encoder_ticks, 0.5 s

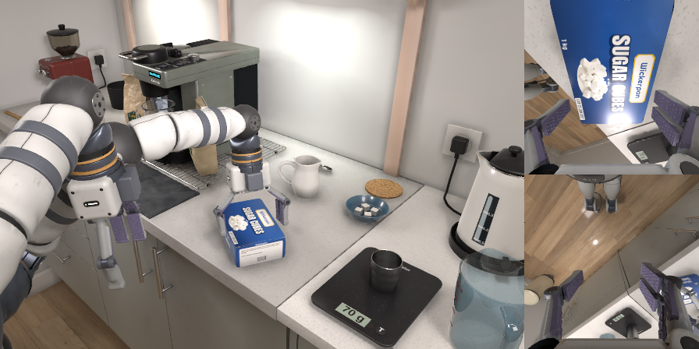R joints 164 -1 93 72 -43 -103 78, 286 68 206, 9 4 -100, -3 100 3, 90. L joints 158 -6 -48 73 45 -85 -117, 475 338 57, 7 -20 -98, 95 30 1, 120. Torso joints 388. Camera 468 -436 609, 3 88 -48, 100 -4 0
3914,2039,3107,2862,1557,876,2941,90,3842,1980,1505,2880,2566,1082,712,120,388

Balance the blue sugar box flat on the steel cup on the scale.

3880,2035,3137,2940,1395,1004,2938,19,3913,2008,1436,2950,2634,1072,739,80,388
